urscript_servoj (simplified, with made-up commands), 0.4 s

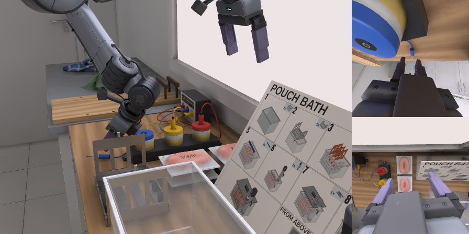R joints -32 4 -4 134 1 -86 4, 305 -235 1128, 28 0 -96, 0 -100 0, 94. L joints -6 -6 -66 50 28 -91 -5, 52 46 855, -36 51 -78, -74 -67 -9, 28. Torso joints 747. Base. Camera -232 -859 1274, 46 82 -35, 87 -50 -2
right: servoj([-0.5515, 0.0718, -0.0687, 2.3304, 0.0255, -1.4961, 0.0729])
right: rq_move(0)
left: servoj([-0.1071, -0.1111, -1.1531, 0.8717, 0.4802, -1.5881, -0.0873])
left: rq_move(178)
set_torso([0.747])
set_base([0.000, 0.000, 0.0000])

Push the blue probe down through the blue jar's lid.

right: servoj([-0.5521, 0.0720, -0.0685, 2.3297, 0.0254, -1.4950, 0.0728])
left: servoj([-0.1013, -0.0954, -1.1320, 0.8792, 0.3126, -1.5828, 0.0572])
set_base([0.000, 0.000, 0.0001])
